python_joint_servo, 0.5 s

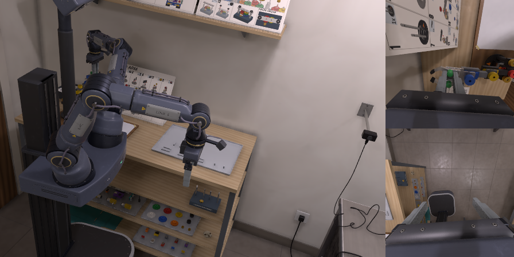R joints -16 31 -7 71 -16 82 13, 528 -189 359, 0 0 -100, 0 -100 0, 110. L joints 109 48 -47 45 49 84 -150, -263 698 212, 0 0 -100, -15 -99 0, 14. Torso joints 583. Base. Camera 665 -1159 1136, -13 84 -52, 97 23 13
right.servo_j([-0.281, 0.533, -0.126, 1.241, -0.284, 1.438, 0.220])
right.gripper.move(0.110)
left.servo_j([1.909, 0.831, -0.823, 0.790, 0.852, 1.464, -2.609])
left.gripper.move(0.014)
torso.move(0.583)
base.move(0.000, 0.000, 0.000)

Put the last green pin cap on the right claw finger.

right.servo_j([-0.281, 0.532, -0.126, 1.240, -0.284, 1.439, 0.219])
left.servo_j([1.914, 0.824, -0.822, 0.781, 0.844, 1.478, -2.604])
left.gripper.move(0.029)
